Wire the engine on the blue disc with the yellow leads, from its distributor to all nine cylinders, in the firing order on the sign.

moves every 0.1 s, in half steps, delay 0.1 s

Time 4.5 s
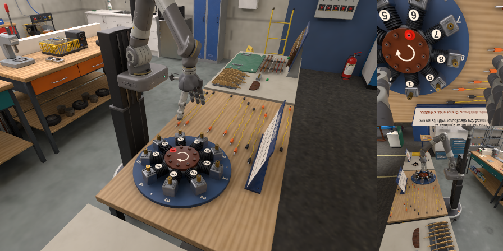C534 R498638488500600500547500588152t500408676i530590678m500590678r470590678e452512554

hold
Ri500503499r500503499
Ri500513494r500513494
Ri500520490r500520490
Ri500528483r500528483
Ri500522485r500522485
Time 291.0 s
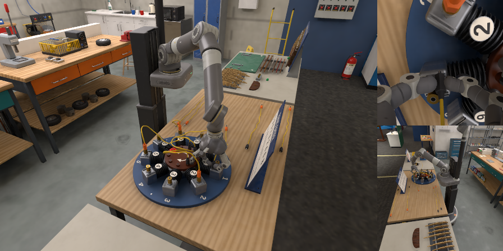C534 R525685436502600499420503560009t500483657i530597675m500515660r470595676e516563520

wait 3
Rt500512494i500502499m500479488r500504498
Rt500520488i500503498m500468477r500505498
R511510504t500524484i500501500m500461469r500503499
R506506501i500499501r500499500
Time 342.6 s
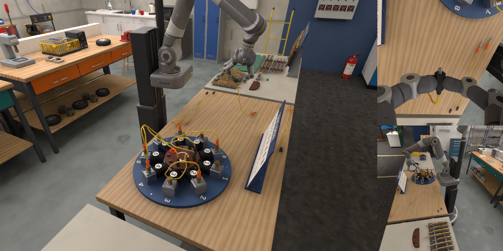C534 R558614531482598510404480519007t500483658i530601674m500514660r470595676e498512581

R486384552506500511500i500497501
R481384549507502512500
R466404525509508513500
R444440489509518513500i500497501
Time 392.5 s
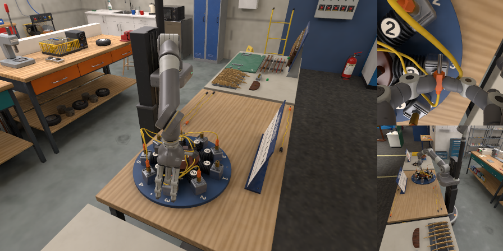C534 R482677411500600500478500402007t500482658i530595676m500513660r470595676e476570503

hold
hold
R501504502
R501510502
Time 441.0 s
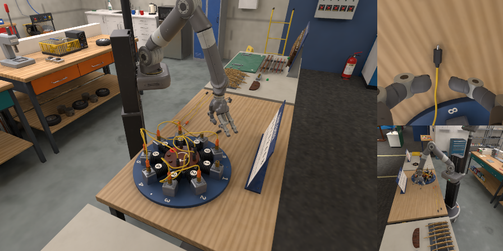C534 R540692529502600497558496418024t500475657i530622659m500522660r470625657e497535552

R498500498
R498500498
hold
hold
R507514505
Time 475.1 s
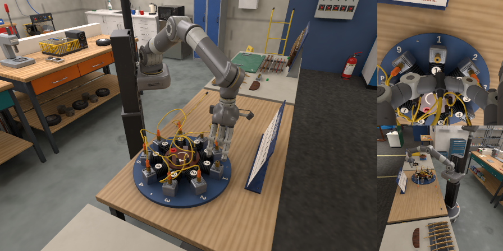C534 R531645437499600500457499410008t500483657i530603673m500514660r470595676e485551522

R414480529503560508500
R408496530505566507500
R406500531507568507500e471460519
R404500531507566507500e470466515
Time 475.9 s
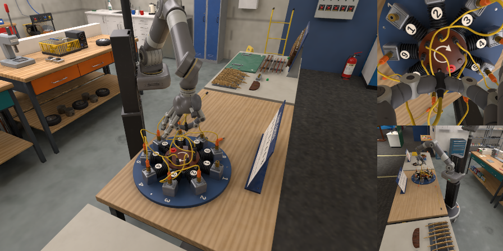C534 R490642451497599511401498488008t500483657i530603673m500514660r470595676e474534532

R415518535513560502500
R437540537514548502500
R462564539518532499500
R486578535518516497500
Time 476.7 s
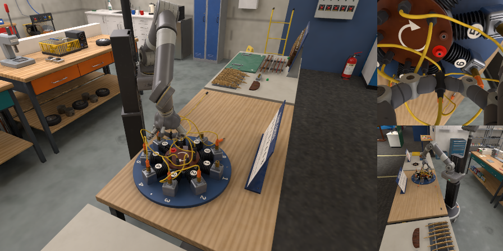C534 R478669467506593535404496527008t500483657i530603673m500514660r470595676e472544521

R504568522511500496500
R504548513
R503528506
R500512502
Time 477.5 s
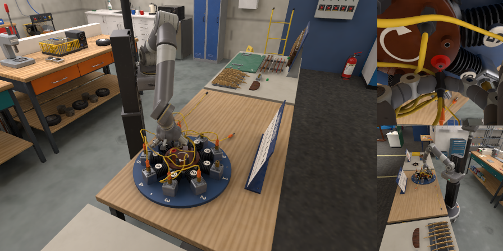C534 R478681470508591540404497527008t500483657i530603674m500514660r470595676e473551515

R500504500500502500500
R498510500502504500500
R498512500502504500500
R500512500
R502512502
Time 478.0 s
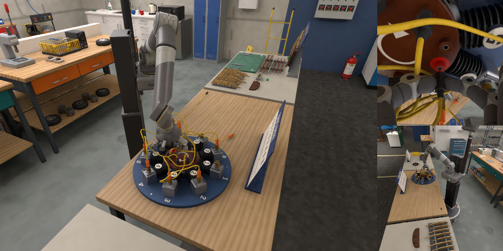C534 R478683470510591540405497530008t500483657i530603674m500514660r470595676e473552514

R502512502
R502514502
R502518502
R502520502
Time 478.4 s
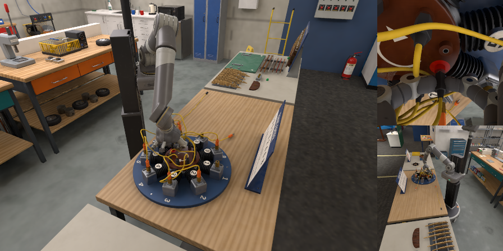C534 R478684470510591540405497530008t500484657i530603674m500515660r470595676e473553513

R503522504500500502500
R503526504
R500522502
R500528502
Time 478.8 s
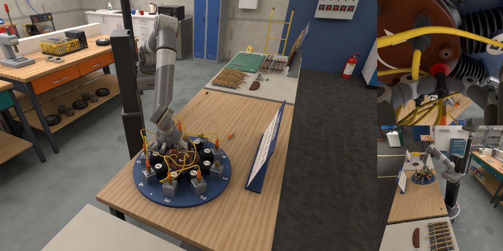C534 R478686470509591540405497530008t500484656i530603674m500515660r470595676e473554513

R500532502
R502500500
hold
hold
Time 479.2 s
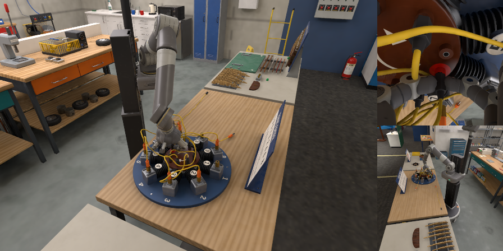C534 R478685470509591540405496530008t500484656i530603674m500515660r470595676e474554514

hold
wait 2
R500500500500500500500
hold
hold
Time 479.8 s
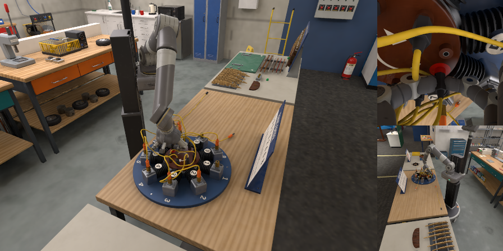C534 R478685470509591540405496530008t500484657i530603674m500515660r470595676e473554513

hold
Rt500522487i500504498m500463472r500501500
Rt500509501i500513491m500479492r500511494
Rt500484513i500519486m500511510r500517491
Rt500472515i500514489m500527513r500522487
Rt500467512m500534512r500519487
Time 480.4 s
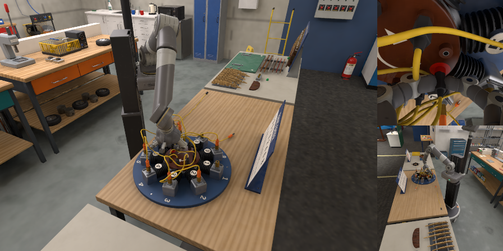C534 R478685470509591540405497530015t500479664i530617664m500518666r470608670e473554514

R502504502t500471506i500506494m500524507r500512490
Rt500478502m500509502
Rt500485499r500505496
Rt500491497m500499499
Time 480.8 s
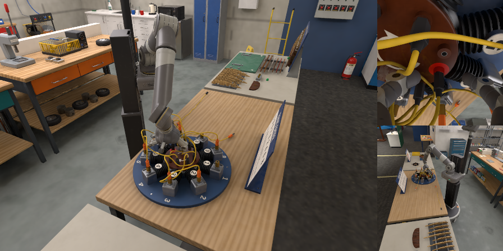C534 R477685469510591539405497531069t500454672i530623658m500546676r470619662e473553513

Rt500496497r500505496
Rt500499498m500499500r500504496
Rt500500499r500502498
R502498500t500501500
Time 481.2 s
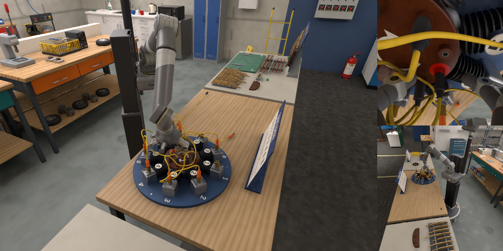C534 R478685470510591540405497530070t500452668i530624657m500545675r470624658e473554513

R502488500t500501501
R501470496497498496500t500501502
R499442492494500487500t500501503
R503420483486500478500t500501503
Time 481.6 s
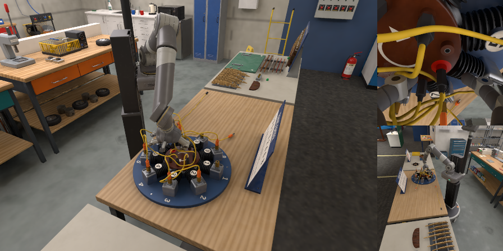C534 R478681469511592539405499530068t500453669i530624657m500545675r470624657e471549516

R518410473479500473500t500500503
R537412467475502474500
R554422460472506479500
R563428456471508483500
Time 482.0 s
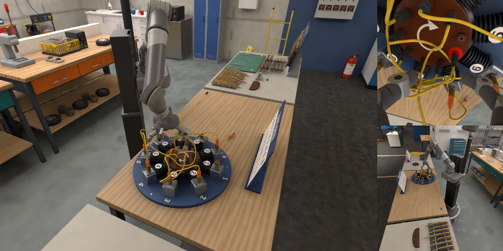C534 R484662462529593523407522529068t500453672i530624656m500544675r470624657e464535526

R565430456471508485500
R565430456471508485500e487464541
R563428456471508483500
R558422459475510484500
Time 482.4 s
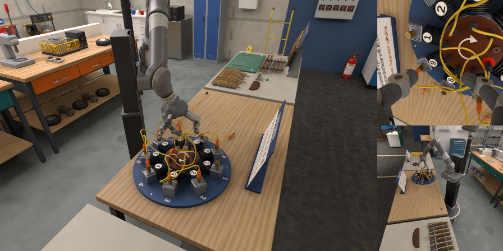C534 R499646452541591500412539527068t500453673i530625656m500544675r470624657e462527535

R555416468482508489500
R550410475486506492500
R543404480
R536400486495500497500t500505494m500493490
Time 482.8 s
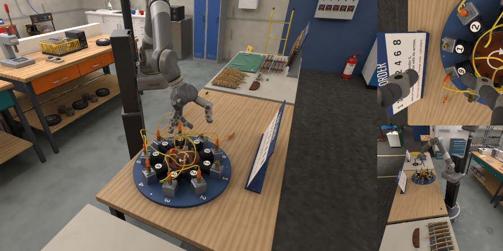C534 R511627445547587486417549526068t500453673i530625656m500544675r470624657e462522542

R529398493498498498500t500511488m500488485
R533420504500486502500t500512486m500489487
R547472522501462508500t500509490m500490493
R563522536502442512500m500491498
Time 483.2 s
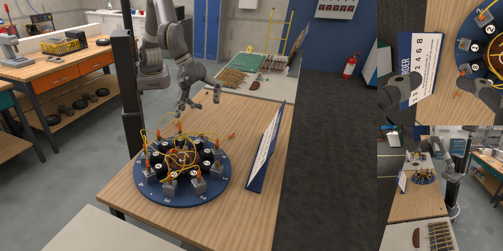C534 R519607445548587489415549519045t500464661i530625656m500532661r470624657e464522544

R570546541502434512500t500503498m500494499
R569552545500434512500t500502500m500495500
R565552548496434513500t500505502m500497500
R563554548496434511500t500504501m500499500
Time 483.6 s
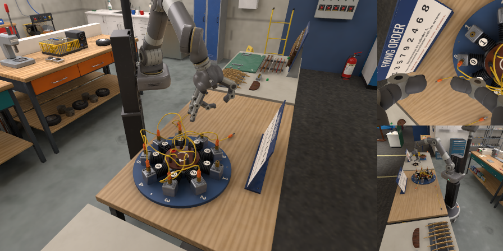C534 R533617455538592511412540475032t500469657i530625656m500524660r470624657e473530535

R561556548494434511500t500510497i500498502m500488494r500496503e538540473
R557554549492436512500t500504500i500500501m500499500r500501500
R550552552492436510500t500507497i500498502m500488495r500498502
R545552559491436508500t500500501i500501500m500505503r500503498
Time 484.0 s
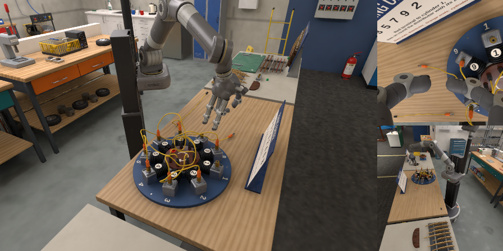C534 R546629465521595521433530432019t500476657i530625657m500518658r470623658e482538532

R537554561489436506500t500499501
R533554563487436506500
R526554567487436504500
R521552572486436502500
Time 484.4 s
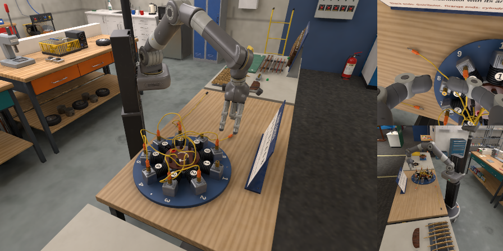C534 R554642479506598519474520406023t500476658i530625657m500522660r470624657e489540536

R515552575486436500500
R509552578486436498500
R506552578487436498500
R502556579487436496500e498482525
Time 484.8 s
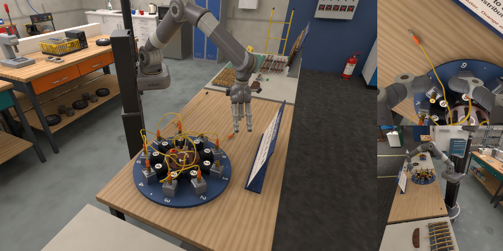C534 R557654496499600510523510403023t500476658i530625657m500522660r470624658e491536543

R501564577489438494500e497486519
R500570571489444494500e506496513
R503578562491452495500
R500584549495462495500
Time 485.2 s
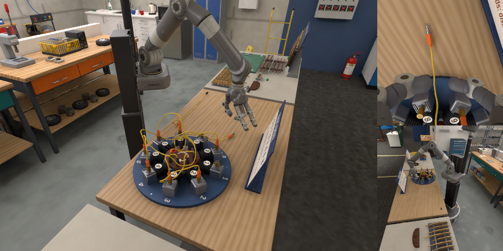C534 R557669512500600500564500423023t500476658i530625657m500522660r470624658e492535546

R500588535497474494500
R499582520497484496500
R500568510498492498500
R501548504500496498500
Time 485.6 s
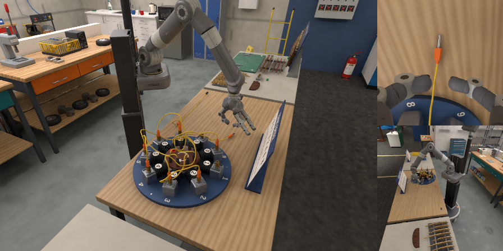C534 R557687519503600498577497437023t500476658i530625657m500522660r470624658e499542544

R500524502
hold
hold
R503512504500504500500
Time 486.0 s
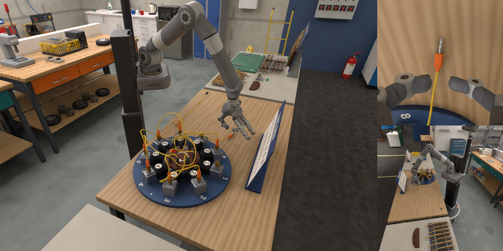C534 R557692519503600498578496437023t500476658i530625657m500522660r470624658e500544543

R505530505500506502500
R508544509500508502500
R510548510498510500500
R508544509498508500500
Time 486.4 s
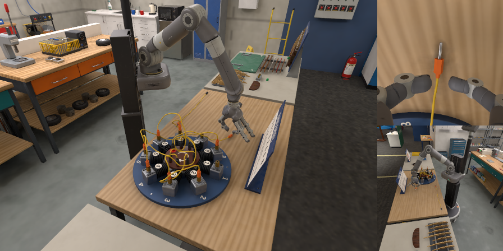C534 R559699520502600498575497434023t500476658i530625657m500522660r470624658e506550544

R503534506
R500524500
R500514498
R500506500
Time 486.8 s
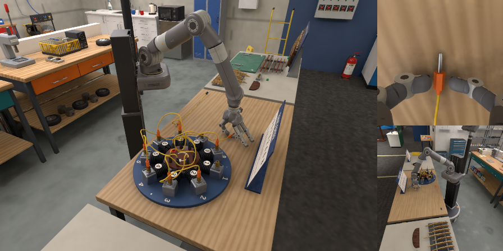C534 R559706521502600498573497432023t500476658i530625657m500522660r470624658e509554543

hold
hold
R500500500500502500500t500505500m500496500
Rt500506500m500495500
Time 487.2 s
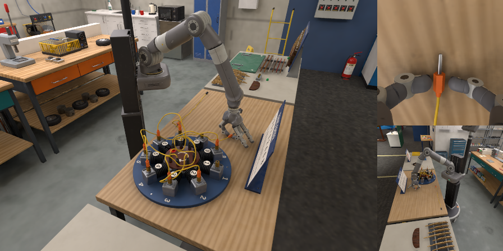C534 R559707521502600497573497432023t500476658i530625657m500522660r470624658e509554543

Rm500495500
Rt500504500m500495500
Rt500499500m500498500
Rt500500499i500498501m500497498r500499500
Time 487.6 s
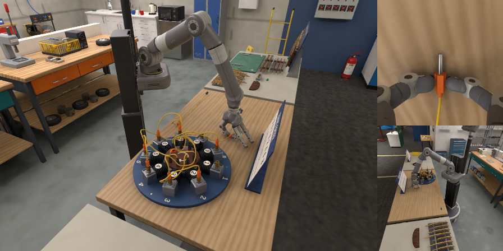C534 R559707521502600497572497431013t500481658i530625657m500517661r470624658e509554543

Rt500502498i500494505m500494496r500496503
Rt500505497i500493506m500491495r500492506
Ri500492506r500493506
Rt500506497i500492506r500495504
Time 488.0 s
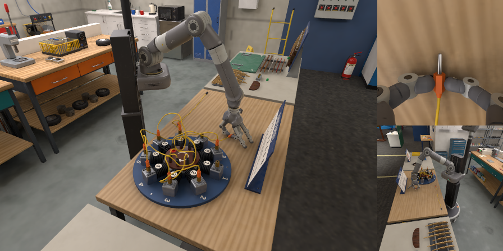C534 R560707521502600497572497431011t500480657i530619662m500515659r470614666e509554544

Ri500492506r500496503
Ri500492505r500495503
Ri500492505m500492497r500495503
R498500502i500492505
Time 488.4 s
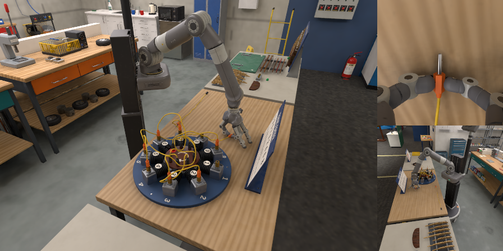C534 R560706521503600497572496431011t500481657i530611667m500515659r470612668e509554544

R498498502i500492505r500493504
R498488500i500492505m500492497r500492505
R496456490i500492505r500492505
R494424477t500506497i500492504r500494503
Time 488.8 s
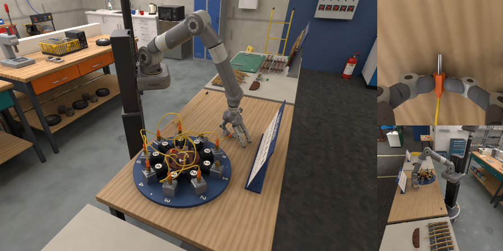C534 R559704521502600497572496431011t500481657i530604672m500515659r470605672e507551544

R489410457502504500500
R486412444502506502500
R487416435500506502500i500496501r500496502e451464484
R485418436500506502500
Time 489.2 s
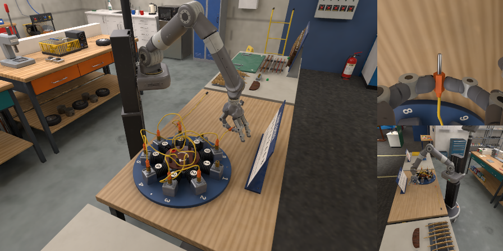C534 R557685511502600498570497429010t500481657i530597675m500515660r470600674e496541542

R482418434502506502500
R484420434502506502500
R484426430500506502500
R483432426500506502500
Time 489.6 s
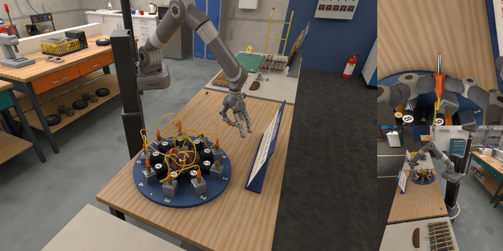C534 R553667496501600498567498426010t500481657i530594676m500515660r470597676e488536540

R479440416500506500500
R478454410500508500500
R475474403500508502500
R477492401502508502500
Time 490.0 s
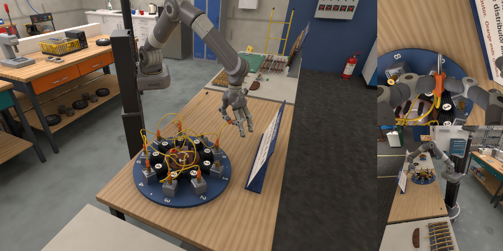C534 R549655477501600498563498422010t500481657i530594676m500515660r470596676e484538535

R477516403502508500500
R475534405500508500500
R475548413498508502500
R476554419498508500500
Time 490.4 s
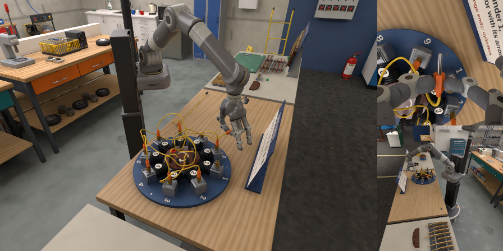C534 R543659456500600500558500419010t500481657i530594676m500515660r470596676e486550523

R474562430500506500500
R469564440500506500500e492560457
R471560464e487540470
R479546485498502498500
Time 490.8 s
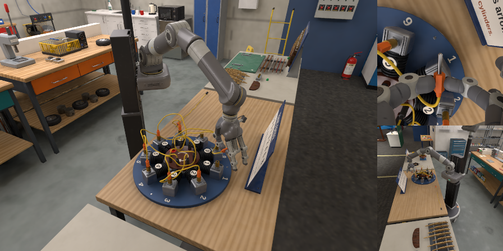C534 R537673441499600501554501416010t500481657i530594676m500515660r470596676e485564513

R490526500
hold
hold
R500498500
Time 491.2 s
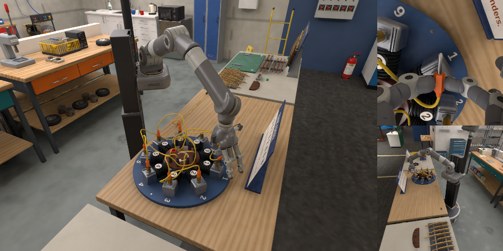C534 R535678441500600500554500416010t500481657i530594676m500515660r470596676e484564513

hold
hold
R500504500
R502510502
R502514502t500506498m500490496r500499500
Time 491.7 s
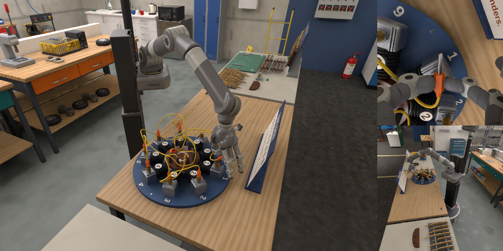C534 R535679441500600500554500416010t500481657i530594676m500515660r470596676e484565513

R502516500
R500516500
R498516500
R498518500
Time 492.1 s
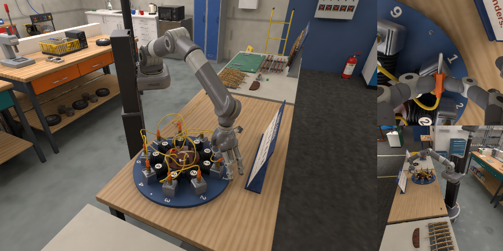C534 R536682441500600500554500416010t500482657i530594676m500515660r470595676e485567512

R498522498
R495522497
R491518497
hold
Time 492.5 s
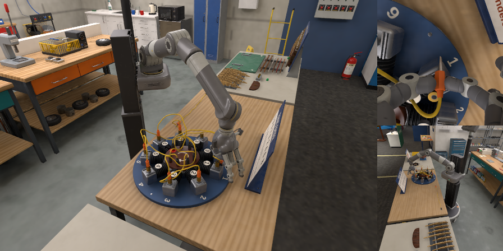C534 R536685441500600500554500416010t500482657i530594676m500515661r470595676e486569512

hold
R491502497
hold
Rt500508497i500503499m500485492r500502499
Rt500515492i500507498m500474483r500505497
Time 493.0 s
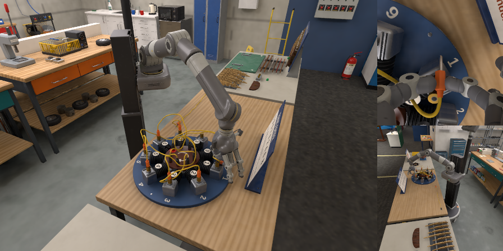C534 R536685441500600500554500416010t500483657i530594676m500515661r470595676e486569511

Rt500523485i500505498m500464471r500504498
Rt500523484i500501500m500462469r500501500
Ri500497501r500498501
R496498499i500496502r500496502
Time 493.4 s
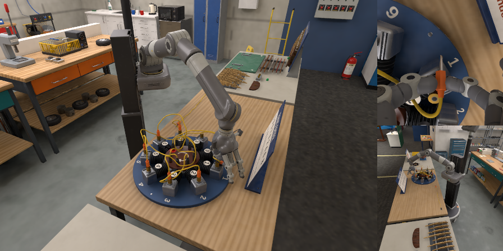C534 R536685441500600500554500416008t500484656i530599674m500516661r470599674e486569511

R498490502498498502500
R499476504492498510500t500523485r500498501
R497462505487500519500
R497454505484500525500
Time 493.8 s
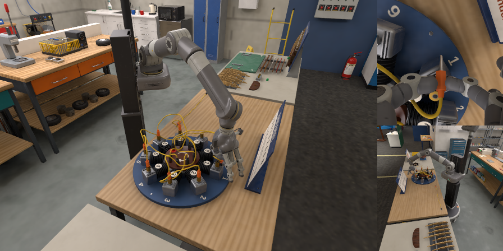C534 R536682441495600496554500416008t500484656i530595676m500516661r470596676e489565515

R494454503480500528500
R490456502479500532500
R488458500476502537500
R489474496473502541500
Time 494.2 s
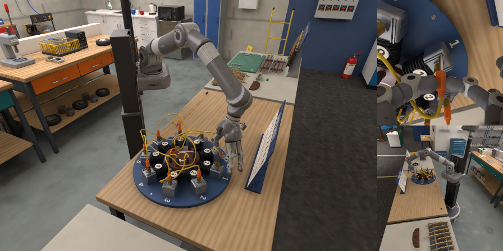C534 R533672441473595482554499416008t500485657i530595676m500516661r470596676e500562526

R489490494469500546500
R489498494473500541500
R491498495477500532500
R493500495487500520500
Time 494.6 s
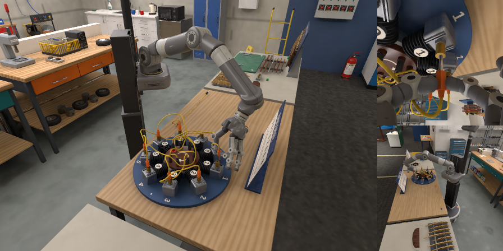C534 R530669440448577464554498416008t500485657i530595676m500516661r470596676e513572534

hold
hold
hold
hold
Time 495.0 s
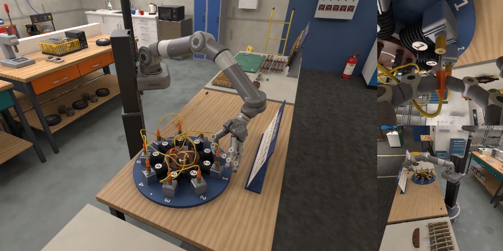C534 R530669439443573462554498416008t500485657i530595676m500516661r470596676e514575534

R498504502498498498500
R498508502
R499510504500500498500
R500512502
